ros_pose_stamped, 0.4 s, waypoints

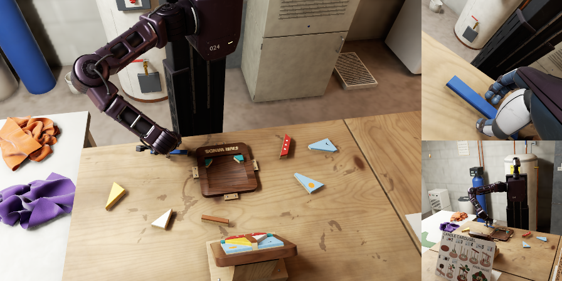R 272 -293 18, 0 0 -100, -87 50 0, 30, tips 12 18 104, 20 61 105, 5 61 105, -9 34 56, -18 33 50. Base. Camera 908 -470 874, -55 30 -78, 47 88 0
pose: {position: {x: 0.2721, y: -0.2935, z: 0.0182}, orientation: {x: -0.501, y: 0.865, z: 0.001, w: 0.001}}
gripper: {position: 0.0302}
thumb: {thumb_x: 0.0123, thumb_y: 0.0179, thumb_z: 0.1040}
index: {index_x: 0.0199, index_y: 0.0606, index_z: 0.1050}
middle: {middle_x: 0.0051, middle_y: 0.0607, middle_z: 0.1048}
ring: {ring_x: -0.0086, ring_y: 0.0339, ring_z: 0.0556}
little: {little_x: -0.0179, little_y: 0.0330, little_z: 0.0503}
base: {forward: 0.0000, left: 0.0000, turn_left: 0.000}

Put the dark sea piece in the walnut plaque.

pose: {position: {x: 0.2721, y: -0.2935, z: 0.0184}, orientation: {x: -0.502, y: 0.865, z: 0.000, w: 0.000}}
gripper: {position: 0.0192}
thumb: {thumb_x: 0.0124, thumb_y: 0.0234, thumb_z: 0.1040}
index: {index_x: 0.0199, index_y: 0.0539, index_z: 0.1050}
middle: {middle_x: 0.0051, middle_y: 0.0540, middle_z: 0.1048}
ring: {ring_x: -0.0086, ring_y: 0.0340, ring_z: 0.0552}
little: {little_x: -0.0177, little_y: 0.0330, little_z: 0.0505}
base: {forward: -0.0001, left: 0.0000, turn_left: 0.000}
